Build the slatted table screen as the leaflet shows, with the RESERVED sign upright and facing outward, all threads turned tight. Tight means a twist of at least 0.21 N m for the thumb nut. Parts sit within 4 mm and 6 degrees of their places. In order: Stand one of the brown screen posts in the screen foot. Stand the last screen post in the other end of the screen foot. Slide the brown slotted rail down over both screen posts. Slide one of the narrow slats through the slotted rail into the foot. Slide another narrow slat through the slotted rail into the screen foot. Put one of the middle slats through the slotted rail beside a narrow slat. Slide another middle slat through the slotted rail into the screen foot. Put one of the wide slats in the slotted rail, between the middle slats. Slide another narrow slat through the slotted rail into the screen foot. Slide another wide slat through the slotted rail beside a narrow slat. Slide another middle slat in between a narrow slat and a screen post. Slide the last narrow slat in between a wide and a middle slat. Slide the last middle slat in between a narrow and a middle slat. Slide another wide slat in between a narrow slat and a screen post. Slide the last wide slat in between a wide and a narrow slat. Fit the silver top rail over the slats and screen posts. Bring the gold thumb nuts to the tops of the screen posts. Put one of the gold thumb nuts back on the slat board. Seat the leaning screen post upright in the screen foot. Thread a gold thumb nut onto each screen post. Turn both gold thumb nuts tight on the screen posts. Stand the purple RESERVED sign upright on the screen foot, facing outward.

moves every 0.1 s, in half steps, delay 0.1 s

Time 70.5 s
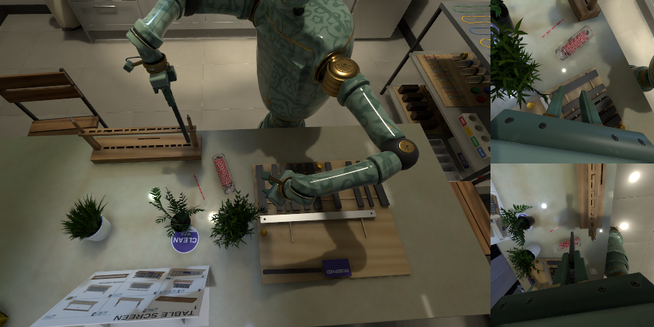C562 R432664395509599490483512598009e445621472 L518704334466586537556487582029e604649339

R455500538517516514500e497508497 L579530397483470470500
R478504529 L578540401481470470500
R491502514 L578550398479468472500
L577558400479468475500
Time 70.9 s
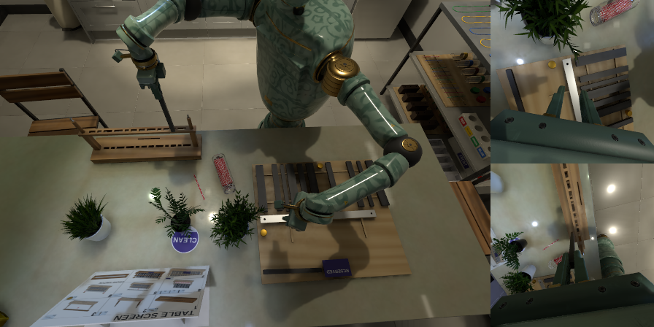C562 R423664401500600499493501600009e446623468 L534711313479596521534487593029e606648341

L577560400477468475500
L576558401475468477500
L573556405476468479500e482504493
L572558409479474485500
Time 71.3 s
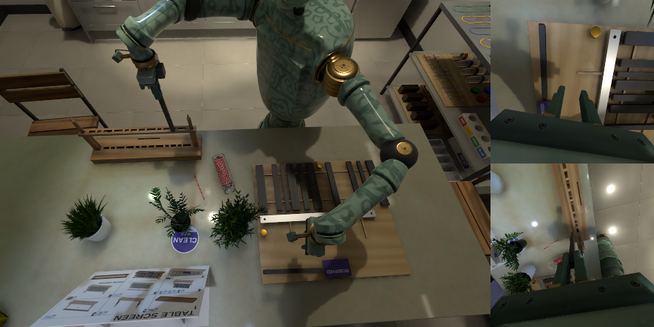C562 R423664401500600500493500600009e446624469 L550724291492600503509498600029e604650340

R502500501 L565558414481480489500
L550552438488488492500
L529540462
L514524483
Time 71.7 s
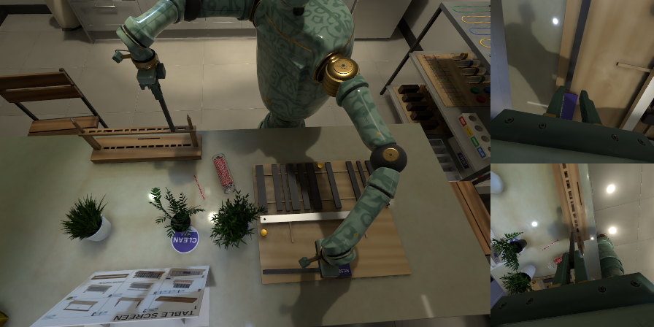C562 R423664401500600500493500600009e446624469 L561735276500600493497507600029e598653338

hold
L501500498
hold
hold
hold
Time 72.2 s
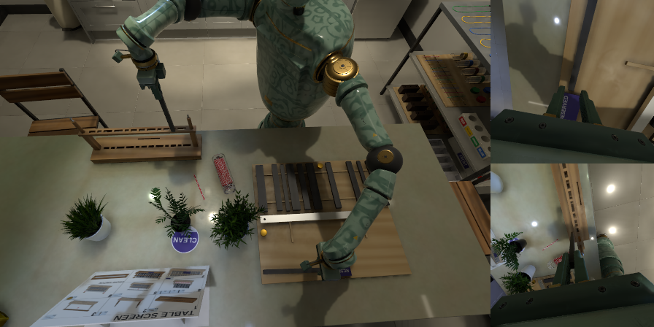C562 R423664401500600500493500600009e446624469 L562737274500600492497508600029e595655337

R499500507 L502510501
R500502513502500501500 L502524501498498499500
R499506523500500503500 L501540498
R497508529 L501550496
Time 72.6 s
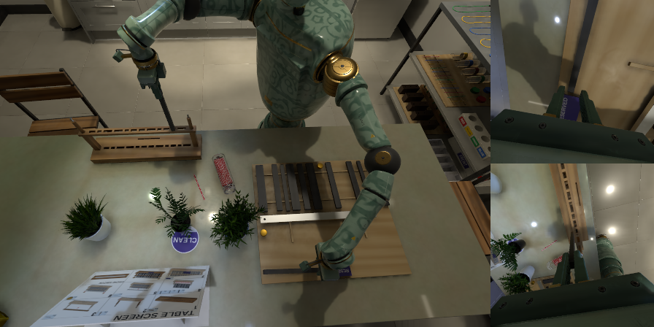C562 R423665403499600500493500600009e445624470 L562741274500600491496509600029e594656337

R496510523 L500548497
R498512514 L500540497
R500516506502500501500 L501526498
R500518503 L501514498500500500471
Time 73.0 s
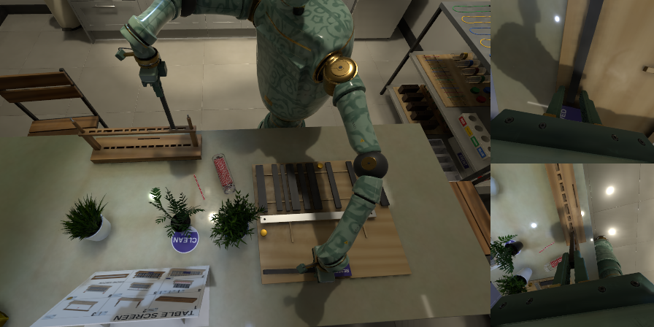C562 R422667407498600500493500600009e441624476 L562751273501600491496509600029e589661336

R502518501
R502514501 L500500500
hold
hold
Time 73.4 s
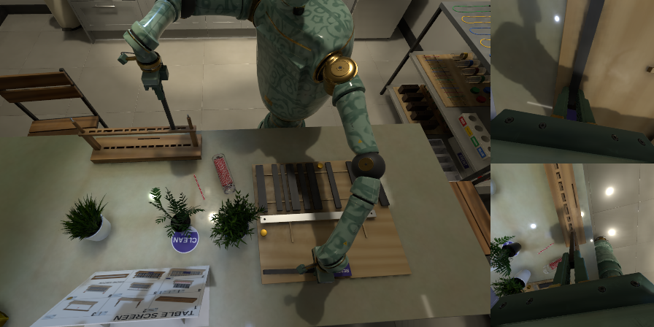C562 R422671407498600500493500600009e440626477 L562752273501600491496509600015e587663336

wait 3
R500508500 L500492500
R500522500 L500478500
R500540503 L500458500
R500556503 L500446503
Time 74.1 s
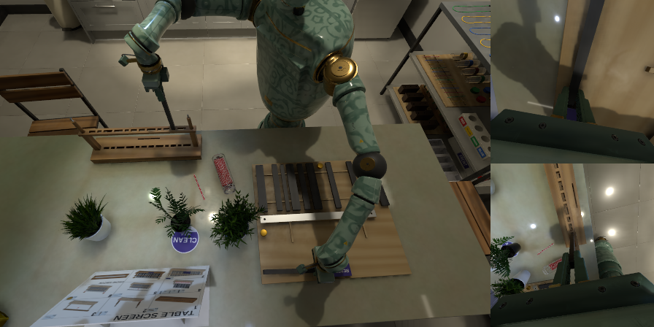C562 R422673407498600500493500600009e440628477 L562750273501600491496509600015e589661336

R500566503 L500450503
R499570502 L500464500
R499570502 L500480500
R499564502
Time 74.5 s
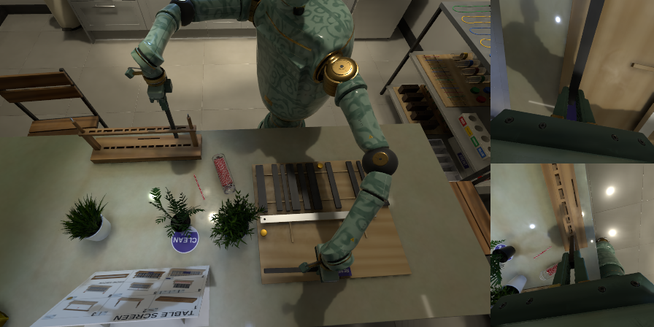C562 R422686407498600500493500600009e437636478 L562740273500600491496509600015e593656337

R500552503
R500540503e497518503
R500530500e500510500
R500524500
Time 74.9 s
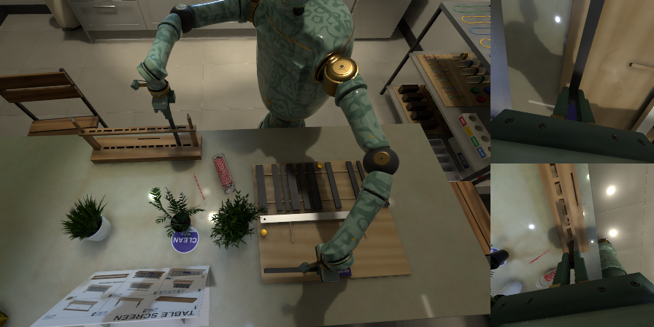C562 R422697407498600500493500600009e436642479 L562740273501600491496509600015e594656337

R502522501 L500500500
R499524502
hold
R499524502
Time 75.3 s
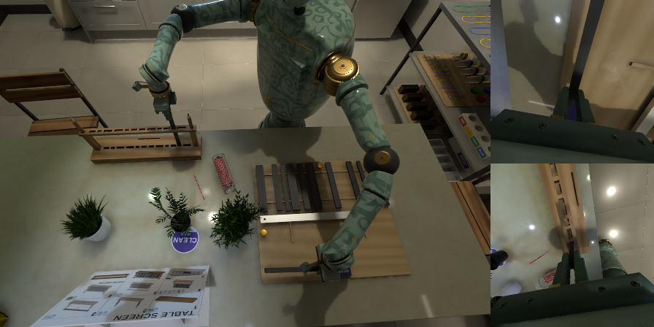C562 R422699407497600500493500600009e436642479 L563740273500600491496509600015e593656337

hold
hold
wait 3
L497498497
hold
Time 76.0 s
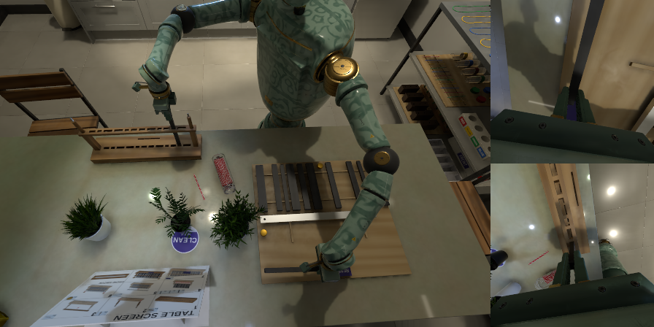C562 R422699407498600500493500600009e436643479 L563740273500600491496509600015e594656337

L496500499
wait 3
R499518502
R499512502
R499506502
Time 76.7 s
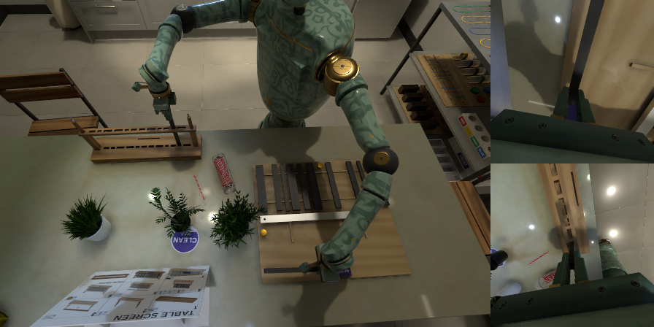C562 R422699407498600500493500600009e436643479 L562740273500600491496509600015e593656337

R500498500
R502496501498500499500
R500494503
hold
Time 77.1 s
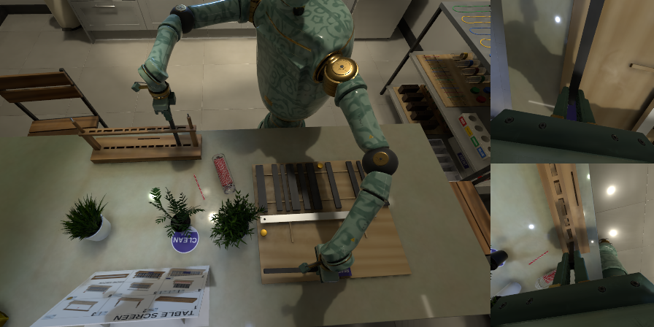C562 R422699407498600500493500600009e436642479 L562740273501600491496509600015e593656337

R500498503498500499500
R500504500
R500508500
R502508501
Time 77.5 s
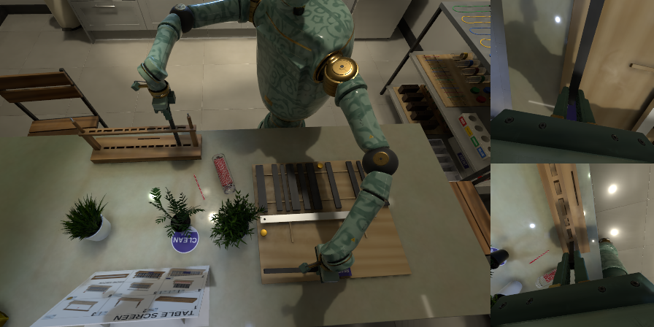C562 R422699408499600499493501600009e436643480 L562740273501600491496509600015e593656337

R502506501
hold
hold
hold
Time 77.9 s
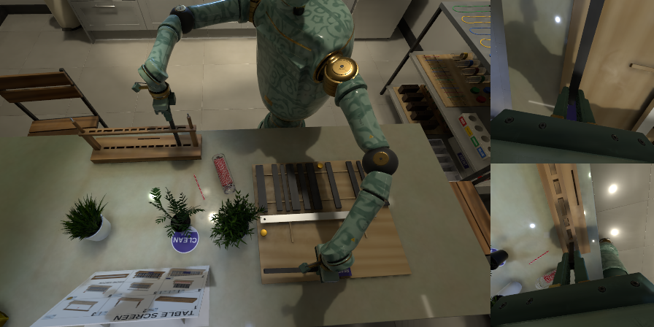C562 R422701408499600499493501600009e436644480 L562740273501600491496509600015e593656337

R502504501 L494482500502502501500
R502510501 L486460498505506504500
R499518502 L474428496509510505500e490478494
R499524502 L464402496512516508500e484468494
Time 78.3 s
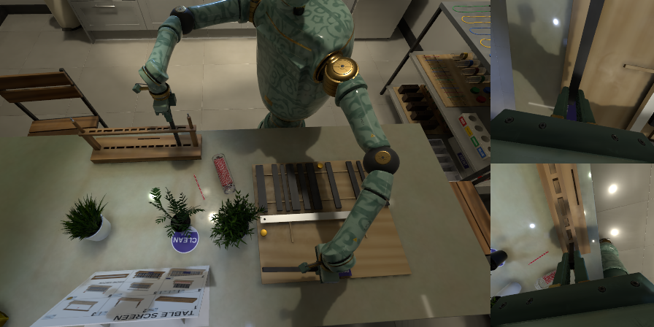C562 R422702407499600499493501600009e436644480 L560734273499600494499506600015e593655337

R499524502 L455386494515518510500
R502520501499500502519 L453380494515520513500
R502512501 L451378496514520512500
R502504501 L450378497514520512500
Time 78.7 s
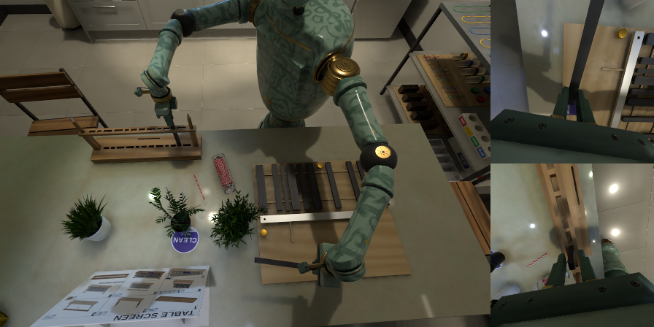C562 R422707408499600498493502600028e435647480 L551710271490599504513497599015e588649335

R500482500 L447390510515520513500
R502462501 L444410526515520513500
R510440501497496497500 L439442550512518513500
R518426500494494495508 L434472572511518515500e547492503
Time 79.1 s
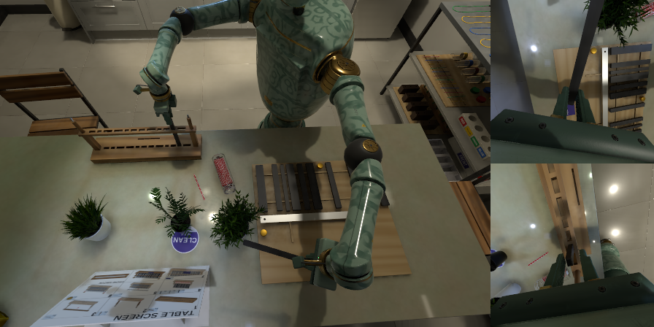C562 R422702407499600498492502600028e435645480 L539688275482597516528490595015e574642334

R544420495486484488500 L431488591511518515500e557498504
R573418488474472481500 L424494606513518516500
R595422486464462477500 L418498612513518519500
R611420484454458477500 L417498613514520520500
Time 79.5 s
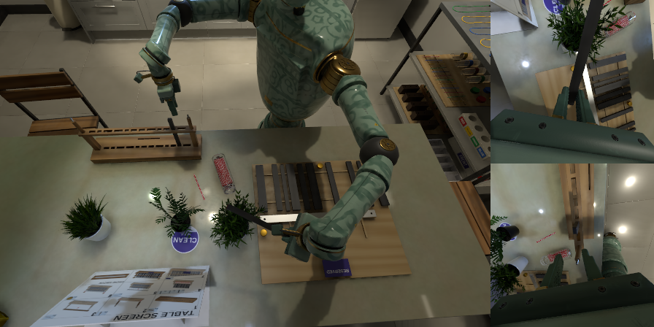C562 R433685405510598484478518596036e434639485 L524686294476594525542487590015e584641335

R616420483450458479500 L421498612513520519500
R616422483447458479500e490528531 L418498612512518520500
R611434481452464483500 L417500613512518520500
R596454479459472486500 L420500613512518520500
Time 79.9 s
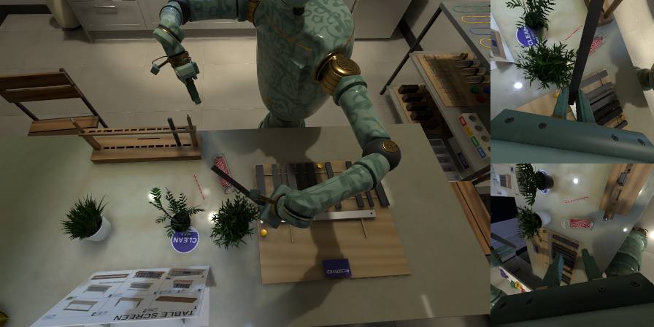C562 R457669402532584457458553573036e431643493 L507685318468587536556486582015e587644335

R566478480472482492500 L430510614510518522500e491510498
R537498484485492496500 L445526611510518522500e500512500
R518504491 L465544612509516523500
L482560614509516523500
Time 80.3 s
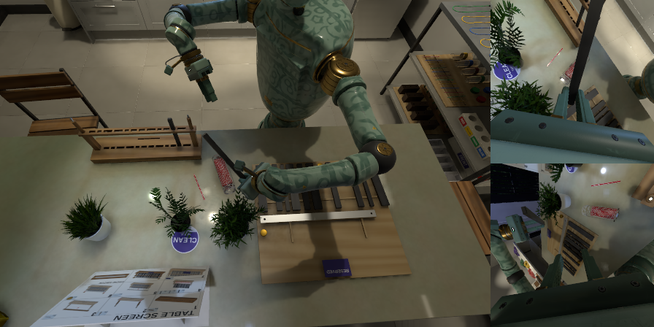C562 R469665398541575448453566558036e431649493 L494689341461579547568490573015e585646335

L494566610509516523500
L495568605508514522500
R500500500 L497554584507510516500
L499536560505508512500
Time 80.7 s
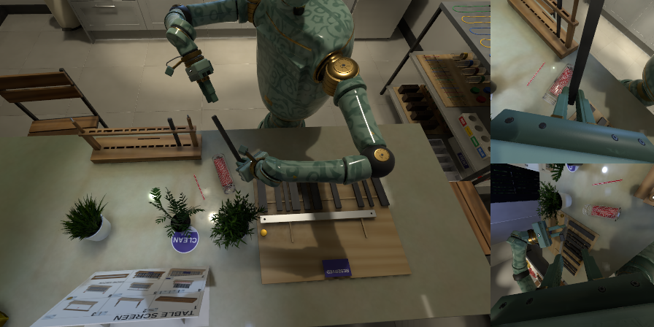C562 R469665398542574448453567558036e431649493 L492703363455570555576498565015e588652335

L501520533504504508500
hold
hold
hold
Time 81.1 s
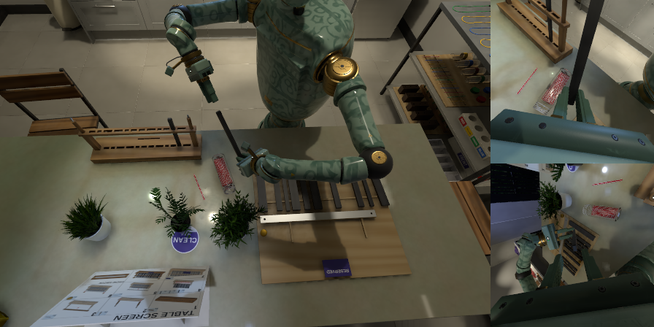C562 R469665398542574448454567558036e431650493 L492707369453567558578500563015e589655336

hold
hold
L502500501
L503500503
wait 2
R503504497
R506512492
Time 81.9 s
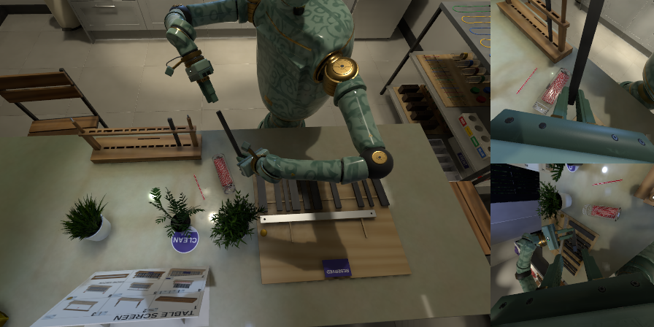C562 R469665398541574448454567558036e431650493 L492707369453567557578500563015e589655336

R513526485502498501500
R520536480
R521540478
R520540480501500498500
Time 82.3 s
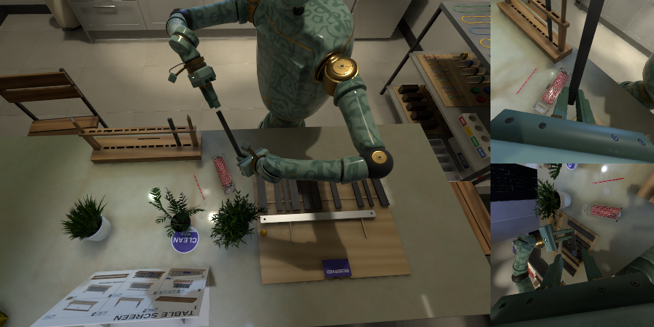C562 R472670395542575449453566558036e432652489 L492707369453567557578500563015e589655336

R514530483
R509518489
R507508495
hold
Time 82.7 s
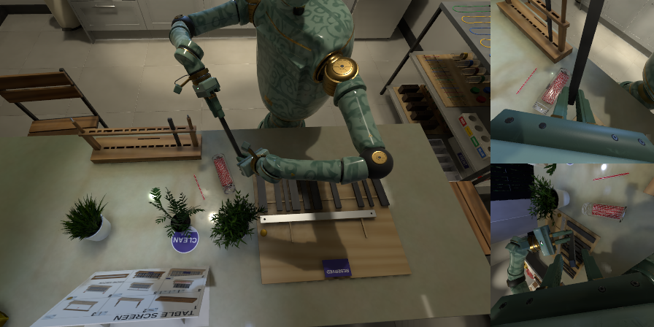C562 R475677391542575449453566559036e434656486 L492707369453567558578500563015e589655336

hold
R499498502502500501464
hold
hold
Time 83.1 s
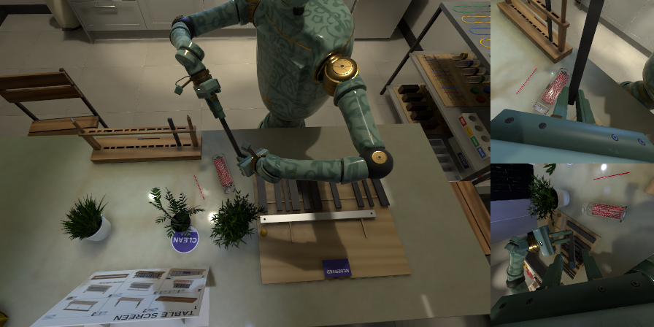C562 R475677391542575449453566559024e434656486 L492707369453567558578500563015e589655336

hold
L502498501500502500514
hold
hold
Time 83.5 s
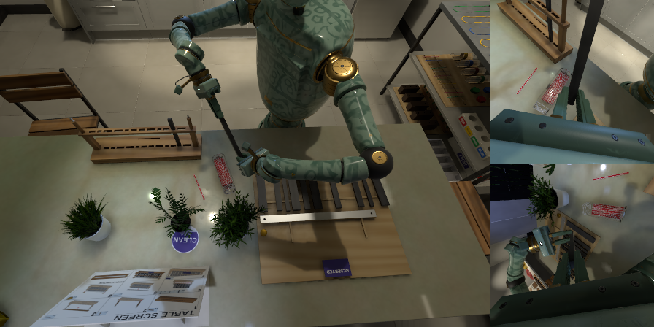C562 R475677391542575450453566559009e434656486 L492707369453567558578500563028e589655336

hold
L500498500
L503494497
L508488491
L516478482
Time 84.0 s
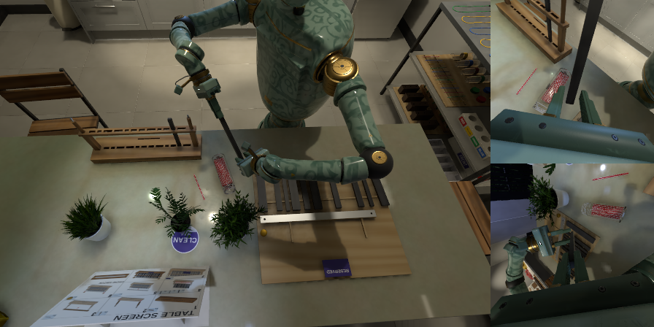C562 R475677391542576450453565559009e434656486 L492706369453567558578500563029e589655336

L521470476
L518472479
L514480486
hold
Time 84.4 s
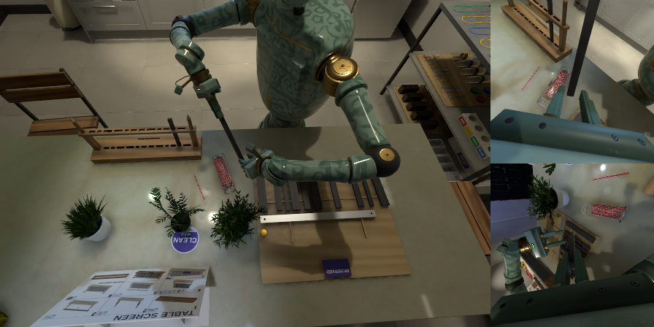C562 R475677391542576450453565559009e434656486 L496701365453567558578500563029e593653336

L503496497
hold
hold
hold
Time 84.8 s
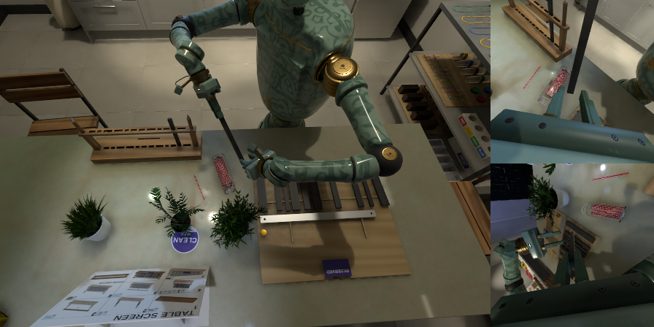C562 R475677391542576450453565559009e434656486 L496700363453567558578500563029e594653337

B501497507
B504492518
B507486531
L499500502 B510480543
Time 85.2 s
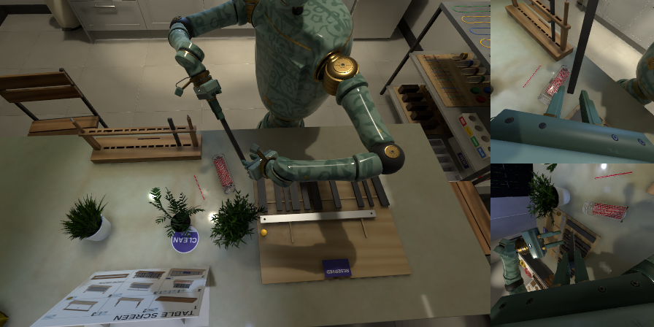C562 R476677389544576451451565557009e432656483 L498700363451567556576500565029e596653338

B513475555
B516472563
B518468571
B518466575
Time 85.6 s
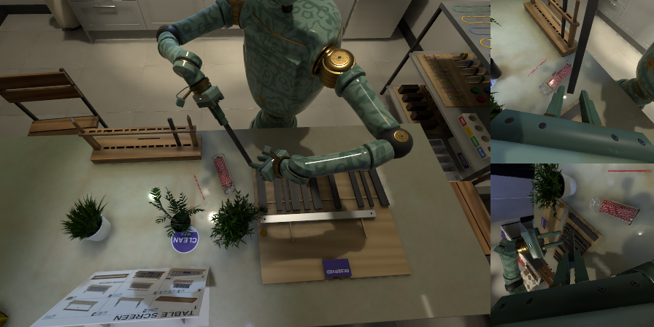C562 R480677382551576459442565548009e422656469 L506700360443567547564500577029e606653351

B519465578
B520466577
B519467575
B517469568
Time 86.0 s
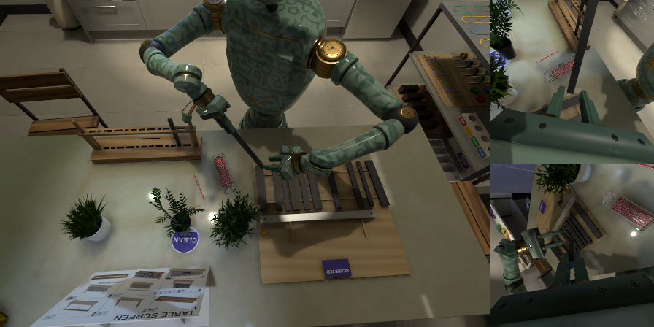C562 R487677375559576472432565534009e411656446 L518700359433567533545500589029e617653372

B515472562
B512477552
B509482541
B506487527
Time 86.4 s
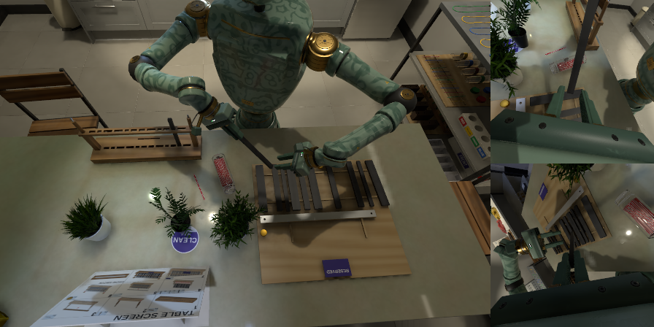C562 R493677370563576482428565522009e406656426 L526700359429567521529500596029e622653391

B504493515
hold
hold
hold
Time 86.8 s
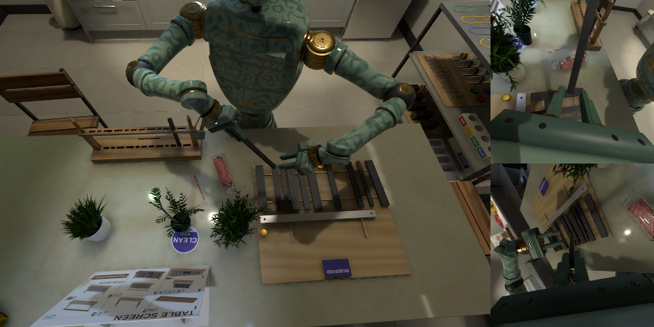C562 R495677369564576485427565519009e405656420 L528700360428567518525500597029e623653397

hold
hold
hold
hold
R500494503 L500494503
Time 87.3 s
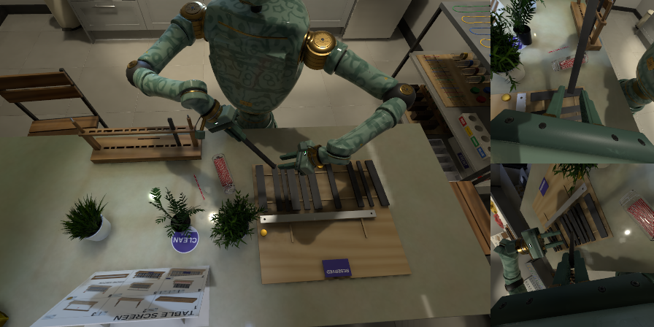C562 R495677369564576485427565519009e405656420 L528700360428567518525500597029e623653397

R500480503e506490502 L500480503e500500506
R500462503e510478506 L502462501e498494509
R502450504e514466509 L502452501e498484509
R502448504499500502500e512460508 L500448503e496478507
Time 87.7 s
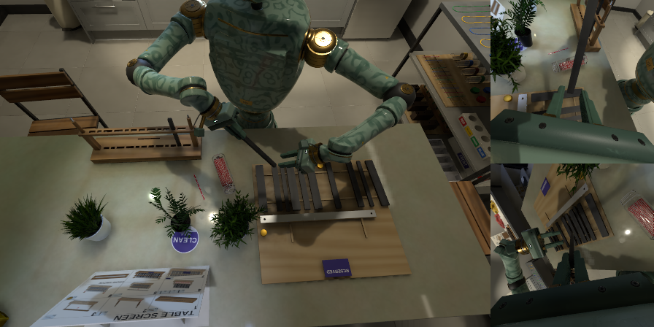C562 R495673369564576485427565519009e406653420 L528696360428567518525500597029e623652398

R500448500e511458509 L499450502e496476507
R500456500e509462508 L500456500e495474506
R500460500e508464509 L500458500e496474505
R500458500e508466509 L499458502e495476506
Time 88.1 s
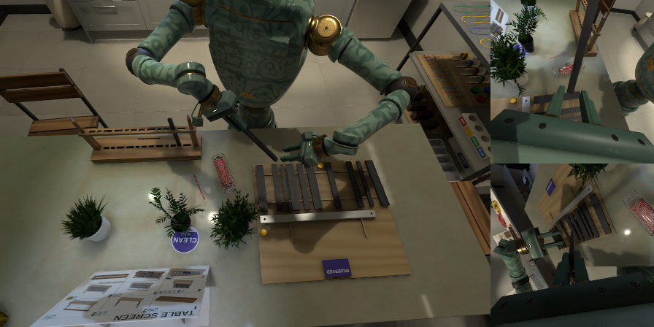C562 R495662369563576484426565518009e408645422 L529685360428567518525500597029e622647399

R500458500e509466508 L500460500e495478506
R500466500e508470509 L500466500e493482505
R500482500501500498500e506484508 L500482500e493494505
L498496499e495504503
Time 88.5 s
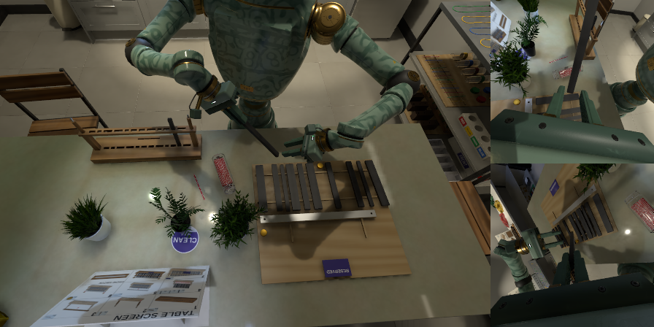C562 R495654369563576484426565519009e410637424 L528677360428567519525500597029e621642400

R498500499
hold
L502496501
hold
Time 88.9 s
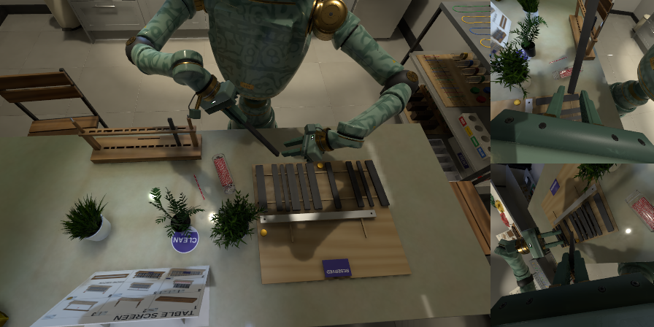C562 R495654368564576485427565519009e411637424 L528677359428567519525500597029e620643400

R490498505502502501500 L504506501495504496500
R472500508507506504500 L513522500486510491500
R440504512515514507500 L526548501473522485500
R406506518521524512500 L541576501460538476500
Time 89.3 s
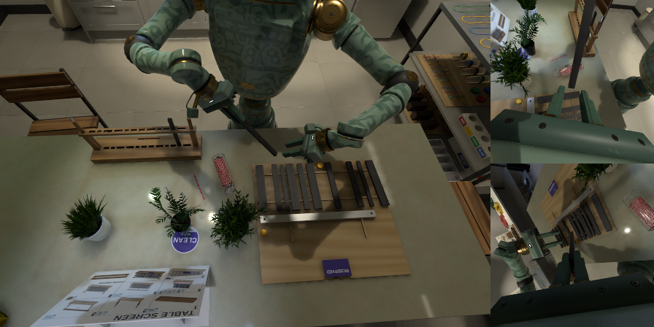C562 R492654369562577485426564522009e409636425 L530679359431570518528504596029e620643401

R380506524525532516500 L552596500453552468500
R370508526530534517500 L558602499452560464500
R365508527530536520500 L561606499454564461500
R363508528527538520500 L564608499458568459500
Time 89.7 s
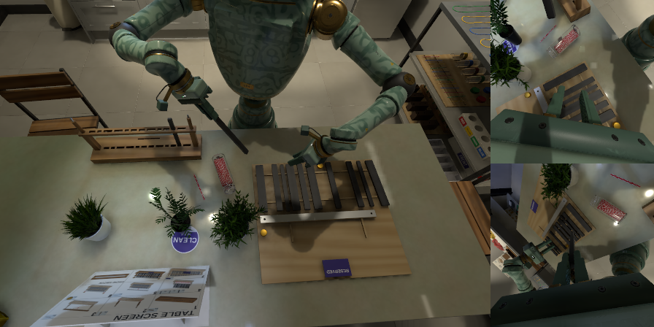C562 R469656373551585487428551548009e397630434 L540698359452587513561523576029e620646402

R365508527524540521500 L564604499467568459500
R365508527524540521500 L562602498474568457500
R365508527522540521500 L554598498480560462500
R362508527520542522500 L545592499486548470500
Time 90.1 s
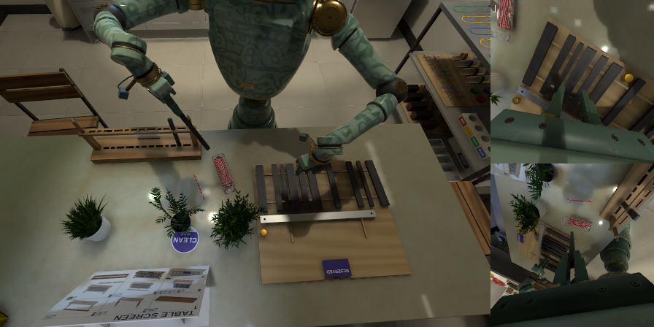C562 R440657379535593491440530574009e386623445 L553720359484599505594514530029e617653402

R363506528519542521500 L531568500493530481500
R363506526516544521500 L514540502
R363506526513544524500 L503518503497502497500
R362506527511544525500
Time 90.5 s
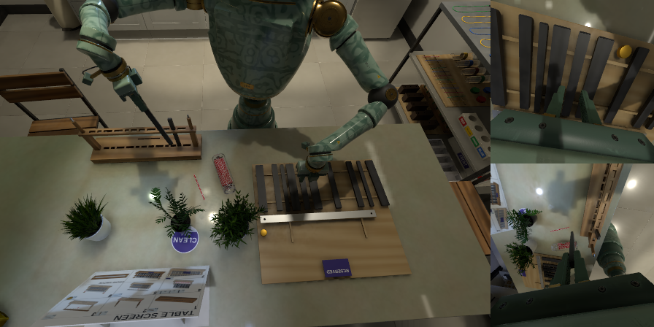C562 R411659384518598495463511592009e380618455 L560736358500600500600500506029e613659402

R366508531509538521500
R375512536507530516500
R401514539504520511500
R438516542
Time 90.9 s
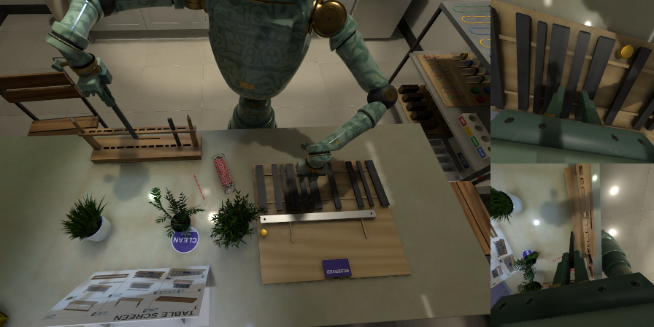C562 R384661391503600499489501599009e377617463 L560737358500600499600500506029e613659403

R470514535500502503500
R489508519500500503500
hold
L501500498
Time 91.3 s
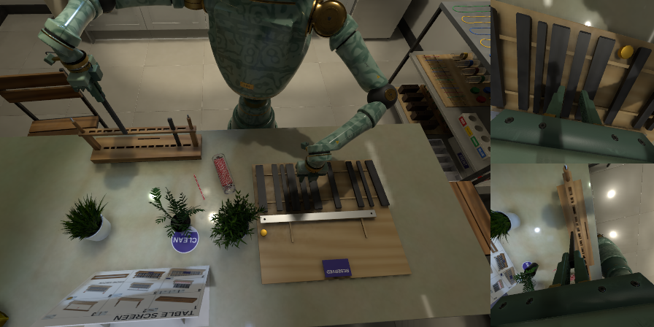C562 R375664398500600499493501600009e374619470 L560736359500600499600500506029e613659403

hold
hold
hold
R499500507 L500510500
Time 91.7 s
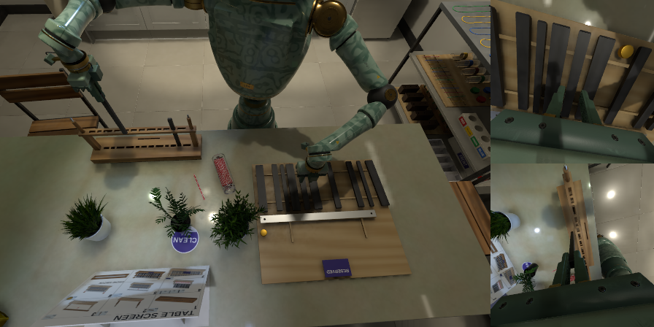C562 R375664398500600500493500600009e374619470 L560736358500600499600500506029e613659403

R498502514 L502522501
R496504526502500501500 L502536501
R495506530 L503542500502500501500
R495510525 L503534500
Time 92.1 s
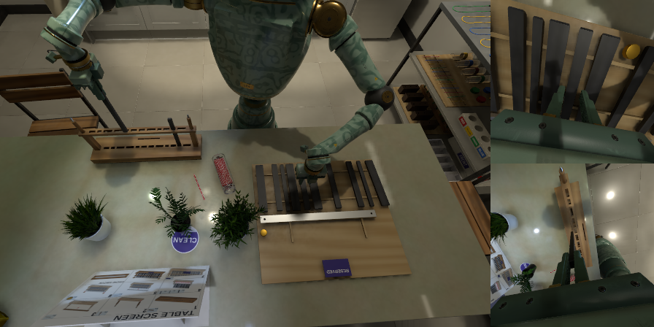C562 R374665401499600500493500600009e373619473 L560742358500600500600500506029e612661403

R498512514500498500500 L500518500
R499516507 L500508500
R500520503
R500516500
